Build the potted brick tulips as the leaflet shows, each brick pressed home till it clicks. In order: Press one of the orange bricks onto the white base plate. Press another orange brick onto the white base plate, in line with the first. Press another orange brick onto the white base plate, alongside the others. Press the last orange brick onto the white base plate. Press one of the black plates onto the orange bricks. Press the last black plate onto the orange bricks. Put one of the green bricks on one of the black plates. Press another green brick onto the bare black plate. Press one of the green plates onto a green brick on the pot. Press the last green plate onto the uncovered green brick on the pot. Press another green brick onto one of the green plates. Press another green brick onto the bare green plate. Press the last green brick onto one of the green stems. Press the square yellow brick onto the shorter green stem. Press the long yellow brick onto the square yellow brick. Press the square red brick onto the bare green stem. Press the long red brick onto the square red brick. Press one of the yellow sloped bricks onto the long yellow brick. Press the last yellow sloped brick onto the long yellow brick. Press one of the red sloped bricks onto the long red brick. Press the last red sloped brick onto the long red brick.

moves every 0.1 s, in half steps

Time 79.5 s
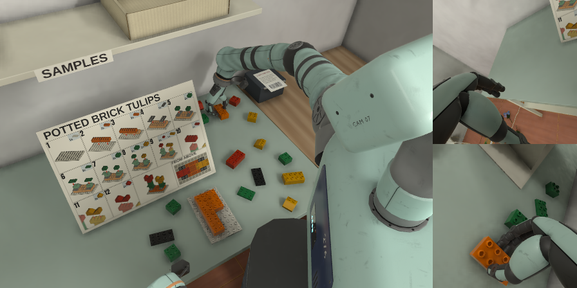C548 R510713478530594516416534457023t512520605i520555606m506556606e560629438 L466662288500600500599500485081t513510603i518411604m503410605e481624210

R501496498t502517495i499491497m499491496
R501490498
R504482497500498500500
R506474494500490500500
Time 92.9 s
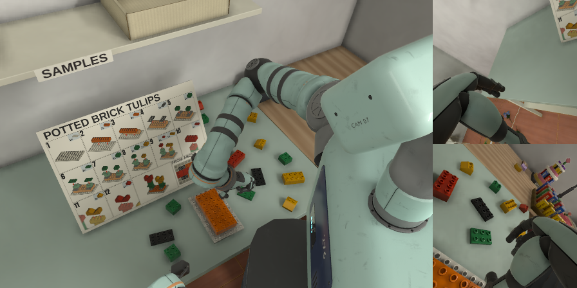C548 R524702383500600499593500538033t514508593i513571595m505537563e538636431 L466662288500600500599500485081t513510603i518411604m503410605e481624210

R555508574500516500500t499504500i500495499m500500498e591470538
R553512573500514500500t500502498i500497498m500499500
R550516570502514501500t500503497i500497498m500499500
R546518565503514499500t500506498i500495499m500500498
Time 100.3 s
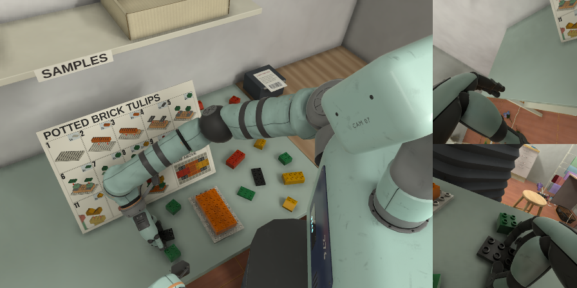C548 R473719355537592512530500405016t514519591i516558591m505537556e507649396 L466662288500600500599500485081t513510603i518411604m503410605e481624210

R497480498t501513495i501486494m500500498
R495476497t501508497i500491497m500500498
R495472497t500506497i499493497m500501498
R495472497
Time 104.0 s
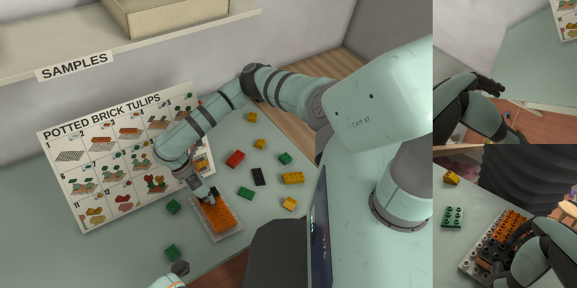C548 R503712385529592527550509414016t514519591i514558592m505538553e532639427 L466662288500600500599500485081t513510603i518411604m503410605e481624210

R503510499t500505498i501494498
R501504498t500502500i500498500
R502498501t499500500i500500501
R502496501t499499500i499502501
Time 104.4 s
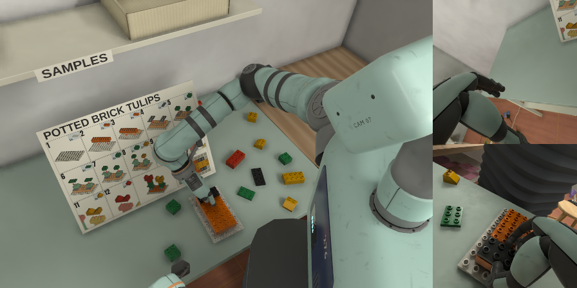C548 R503712385529592526550509414017t515519591i514559592m505538553e532639427 L466662288500600500599500485081t513510603i518411604m503410605e481624210

R502494501t499497500
R503484499t499496500i499503500
R503476499499500502500t500503500i501497500m500499510
R503482499493500508500t501506500i501495500
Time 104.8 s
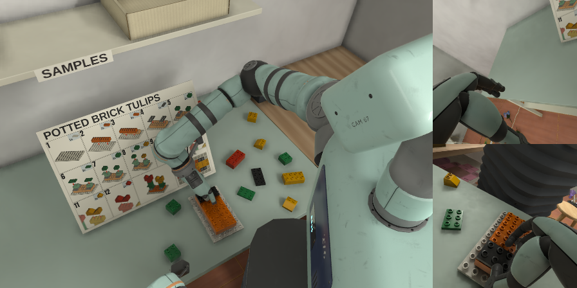C548 R503709385527593526550509414018t514517591i514559592m505536557e532637428 L466662288500600500599500485081t513510603i518411604m503410605e481624210

R503490499487500515500t501505500
R503496499483498518500t500504500i500496500
R502498501482498520500
R502498501482500520500
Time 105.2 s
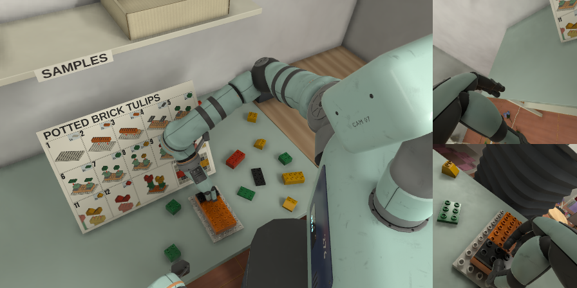C548 R503709385513598513550505413010t514522591i514555592m505537563e539637431 L466662288500600500599500485081t513510603i518411604m503410605e481624210

R503496502483500518500
R504496500483498518500t500503498i501494497m500500499
R503498499483498518500t500499500i500500499m501500500
R501498498489500512500t500500499i500498499m500500499
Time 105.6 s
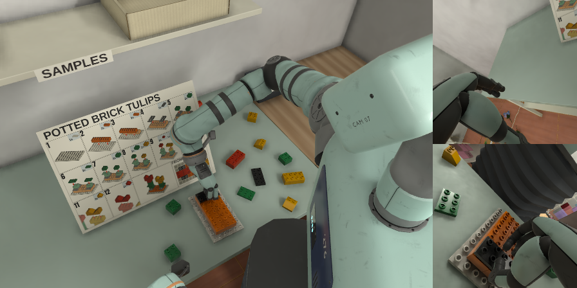C548 R502709385500600501550500413008t514524590i515552590m506536562e547637433 L466662288500600500599500485081t513510603i518411604m503410605e481624210

Rt500500501i499503501m500500501
Rt500501500
Rt500502500i500500501
Ri500498500m500500499
Rt501506497i501493497m500500498
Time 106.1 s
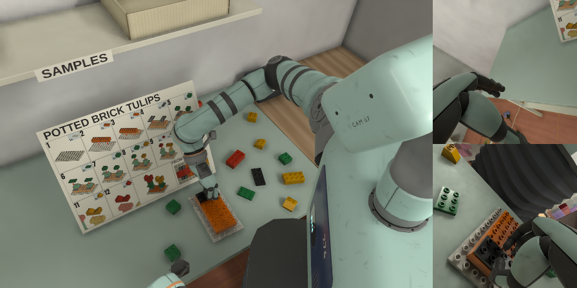C548 R502709385500600500550500413007t514525590i515553591m505536562e548637433 L466662288500600500599500485081t513510603i518411604m503410605e481624210

Rt500502499i500498499m500500499
R503498499t501507498i501494498m500500499
R503506499t500499502i500503502m500500501
R503516499
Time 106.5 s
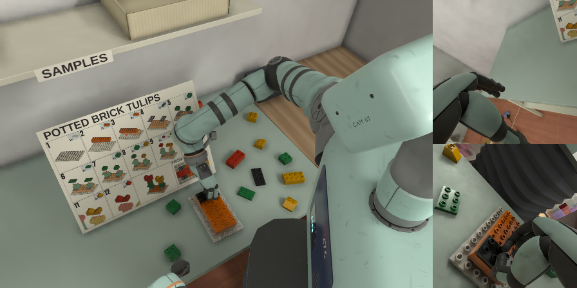C548 R502710385500600500550500413001t515529589i516549590m505536561e548638433 L466662288500600500599500485081t513510603i518411604m503410605e481624210

R501522498i499504502
R501528498t500497502
R501526498t499496502i498504503
Rt499496503
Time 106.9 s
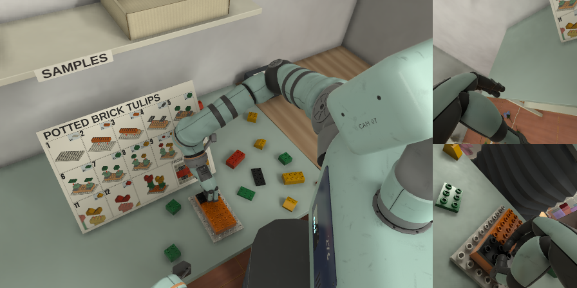C548 R502711385499600500550501413002t515528587i516549588m505536562e548639432 L467662288500600500599500485081t513510603i518411604m503410605e481624210

Rt499497504i498506505
Rt500499503i499504504
R502518501t500503501i500499502m500500498
R502502501t500507499i500496500m500500497
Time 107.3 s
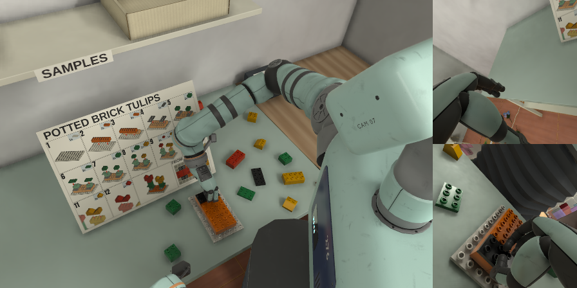C548 R502711385500600500550500413001t515529587i516549588m505536561e548639432 L467662288500600500599500485081t513510603i518411604m503410605e481624210

R502486501t501508499i501494500m500500498
R502474501t500503500i500498501
R504468497t500494503i499506503m500500502
R504478497t499488505i498511504
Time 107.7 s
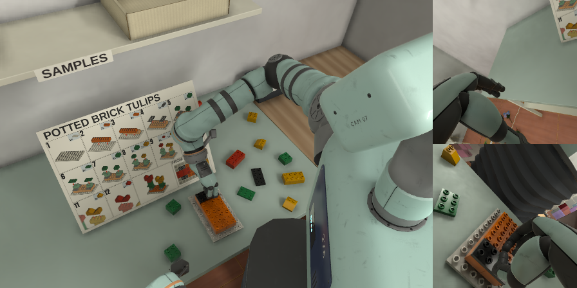C548 R502707385499600500550500413000t515531588i516548590m505536561e548636434 L466662288500600500599500485081t513510603i518411604m503410605e481624210

Rt499489504i498510503
Rt499493501i499506501m500500501
hold
hold
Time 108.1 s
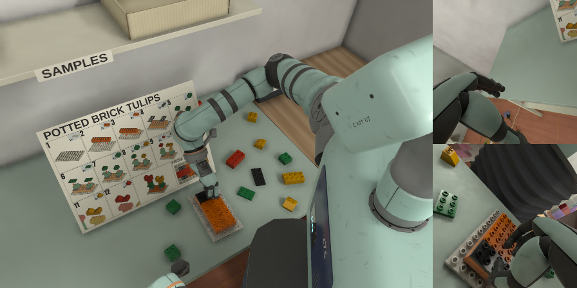C548 R502707385500600500550500413011t514522590i514556592m505536562e548636434 L466662288500600500599500485081t513510603i518411604m503410605e481624210

R501506498
R501512498t500502500i500498500
R500508500t501504499i501496499
Rt500502500i500498500
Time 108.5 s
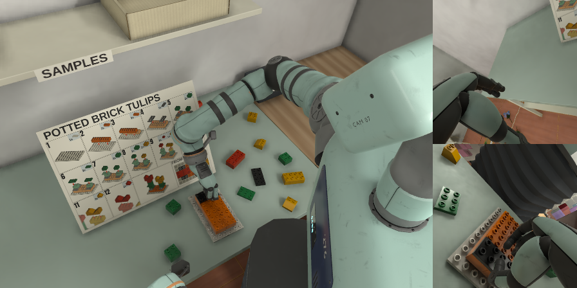C548 R502709385500600500550500413008t514524590i515554591m505536562e548637433 L466662288500600500599500485081t513510603i518411604m503410605e481624210

R500498500500502500500t501504499i501496499
Rt501507497i501493497m500500498
R501498498500500500500t500502500i500499500m500500501
Rt500502499i500497499m500501500
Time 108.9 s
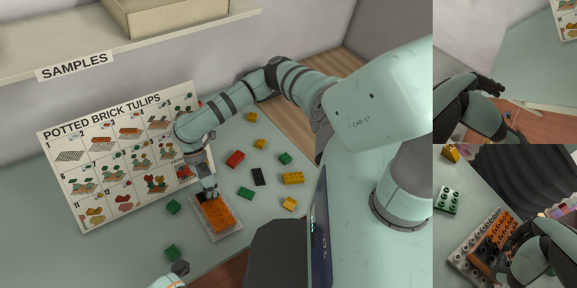C548 R502709385500600500549500413002t515529589i515550590m505536562e548637433 L466662288500600500599500485081t513510603i518411604m503410605e481624210

Rt499497502i499503502m500500501
Rt500498501
R501504498
R501514498
R503522499
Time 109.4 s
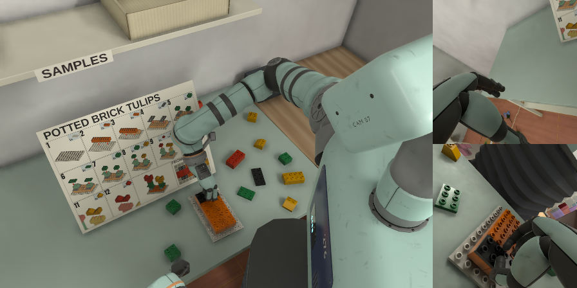C548 R502711385500600500549500413005t515527590i515552592m505536562e548639433 L466662288500600500599500485081t513510603i518411604m503410605e481624210

R503526499
R503524499t499499503
hold
Rt500501503i501497500
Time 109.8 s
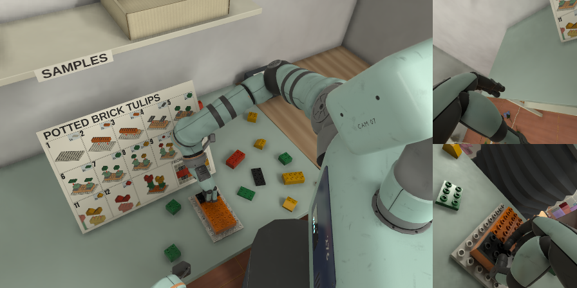C548 R502712385500600500549500413004t515528586i515553590m505536562e547640432 L467662288500600500599500485081t513510603i518411604m503410605e481624210

Rm500500498
R504516500i500497500
R504500500m500500498
R504482500t499502502i500497500m500500498
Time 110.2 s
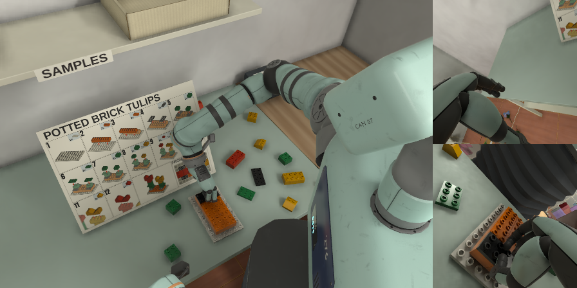C548 R502712385500600500549500413003t515528587i515552591m506536560e547639432 L466663288500600500599500485081t513510603i518411604m503410605e481624210

R504470500t499500502i500499499m500500499
R503468499t499496502i499503501m500500502
R503480499t499493502i499506501m500500502
hold
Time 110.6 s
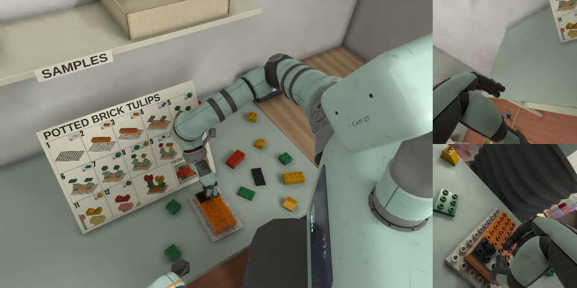C548 R502707385500600500549500413006t514526590i515553591m506536561e548636434 L466662288500600500599500485081t513510603i518411604m503410605e481624210

R502496497m500500502
Rt500498500
R501498498
R501506498
